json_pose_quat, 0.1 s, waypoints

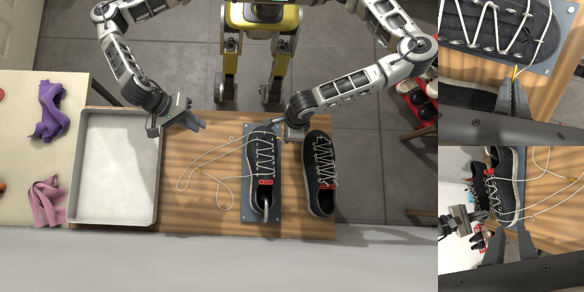R 484 -207 1062, 24 71 -66, 25 -70 -67, 20. L 480 78 952, 21 1 -98, -98 0 -21, 3. Base. Camera 687 -129 1866, -18 -2 -98, -5 100 -1
{"right": {"position": [0.484, -0.207, 1.062], "rotation": [0.378, -0.909, -0.069, -0.160], "gripper": 0.020}, "left": {"position": [0.480, 0.078, 0.952], "rotation": [0.079, -0.703, 0.703, -0.073], "gripper": 0.003}, "base": [0.000, 0.000, 0.000]}

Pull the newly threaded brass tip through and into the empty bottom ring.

{"right": {"position": [0.484, -0.206, 1.062], "rotation": [0.378, -0.910, -0.070, -0.157]}, "left": {"position": [0.482, 0.075, 0.946], "rotation": [0.077, -0.704, 0.702, -0.075], "gripper": 0.000}}
